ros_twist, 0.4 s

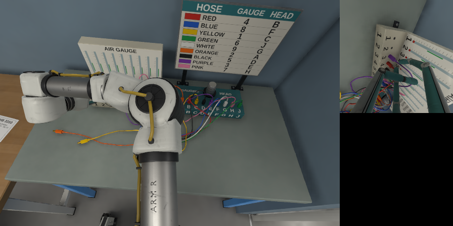R 696 86 97, 75 -26 -61, 57 -20 79, 44, tips 0 53 154, 13 8 200, -14 8 199. Base. Camera 236 -191 692, 54 -1 -84, 7 -100 6

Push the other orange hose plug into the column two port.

twist: {linear: {x: -0.101, y: 0.063, z: 0.110}, angular: {x: 0.42, y: 0.75, z: -0.73}}
gripper: {position: 0.044}
thumb: {thumb_x: 0.000, thumb_y: 0.000, thumb_z: 0.000}
index: {index_x: 0.000, index_y: 0.000, index_z: 0.000}
middle: {middle_x: 0.000, middle_y: 0.000, middle_z: 0.000}
cmd_vel: {linear: {x: 0.000, y: 0.000}, angular: {z: 0.000}}
